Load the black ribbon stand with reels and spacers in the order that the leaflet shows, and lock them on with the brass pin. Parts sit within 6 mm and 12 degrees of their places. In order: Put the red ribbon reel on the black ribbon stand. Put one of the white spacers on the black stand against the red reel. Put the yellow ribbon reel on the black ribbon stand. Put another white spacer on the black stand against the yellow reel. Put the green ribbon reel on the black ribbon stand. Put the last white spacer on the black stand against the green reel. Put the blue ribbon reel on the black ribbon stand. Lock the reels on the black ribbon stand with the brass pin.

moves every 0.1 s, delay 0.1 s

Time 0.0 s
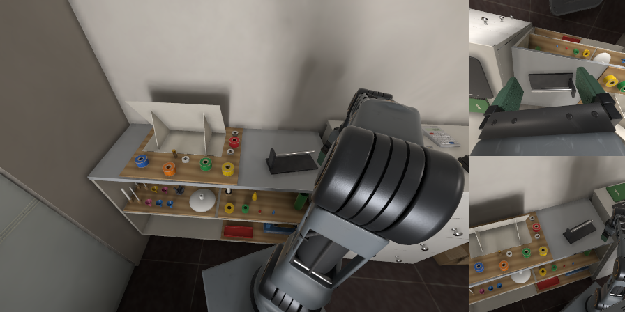C545 R584601351500600500405500469094e539534281

hold
B502500495
B507500484
B513500468
B519499452
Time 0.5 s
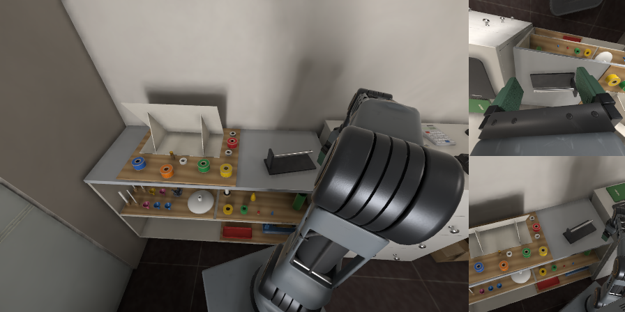C545 R584601351500600500405500469094e539534281

R501500500 B524499440
B528498434
B530498431
B529498431
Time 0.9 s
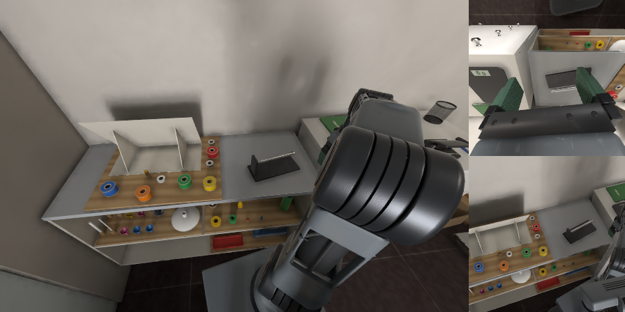C545 R584601351500600500405500469094e539534279

B527498436
B524499443
B519499456
B513499470
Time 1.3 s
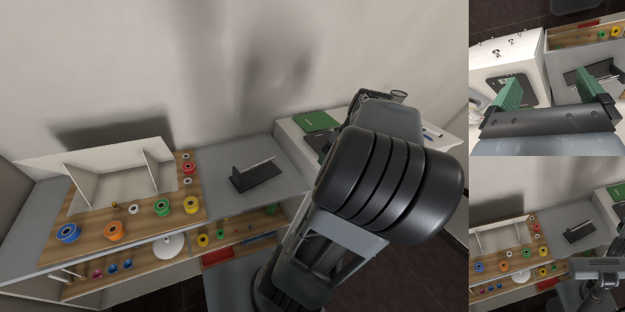C545 R584601351500600500405500469094e539534281

R500500499 B507500485
R499500500
hold
hold
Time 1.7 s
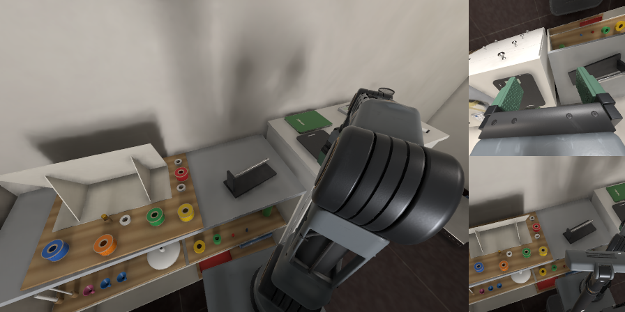C545 R584601351500600500405500469094e539534281

hold
R496499501499502501500
R490498501498504501500
R483497502497507502500
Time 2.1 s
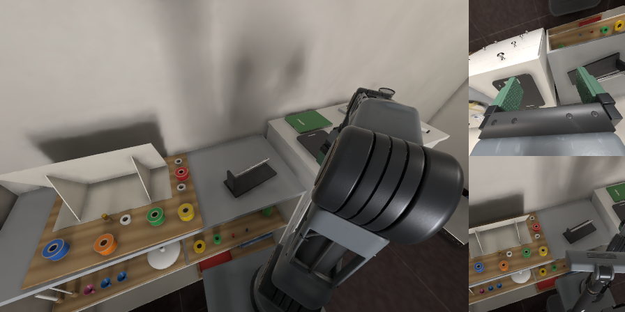C545 R583601352500600499404499471094e539534281

R475495503495510503500
R467493505494513504500
R460492507493515505500
R456491507492515505500
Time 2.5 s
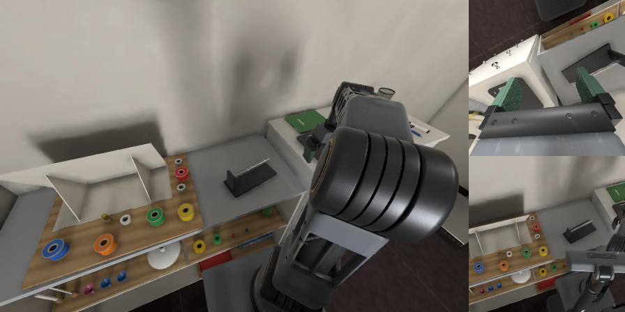C545 R570599353494600492401493487094e538534281

R453491508491516505500
R451490508492516505500
R450490509492516506500
R450490509492517506500
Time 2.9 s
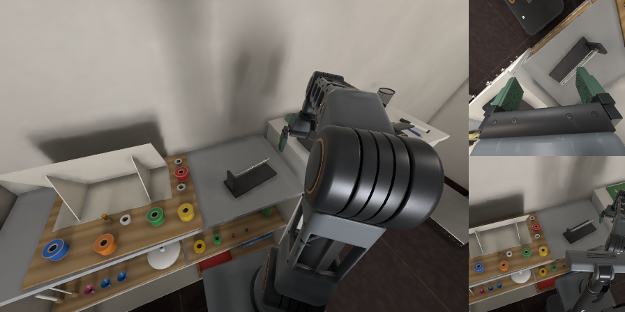C545 R550594357485597482402487512094e537534283

R450489510492517505500
R448489510492516506500
R448489510492516506500
R448489510492517506500
